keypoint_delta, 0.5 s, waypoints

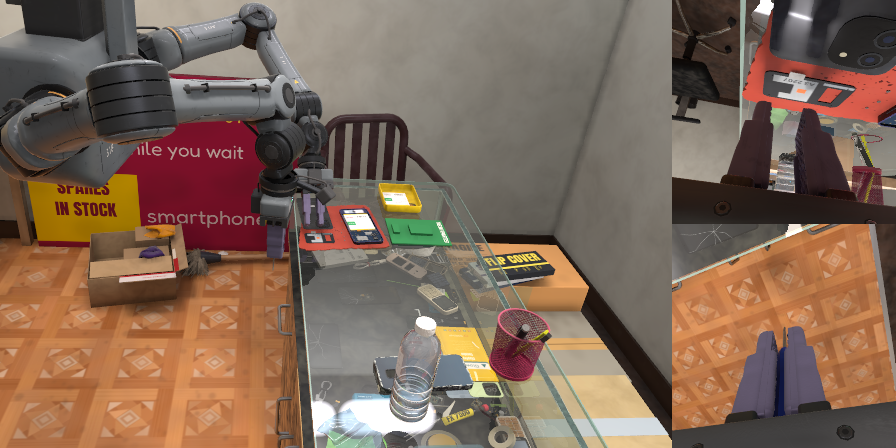R -56 614 954, 0 100 0, -7 0 -100, 9. L 14 721 1257, 11 73 -67, 99 0 17, 21. Base. Camera 1723, 5 50 87, 100 -9 0

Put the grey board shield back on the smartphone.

R500500500499500490500500508 L510501459490498495489499501 B499505539
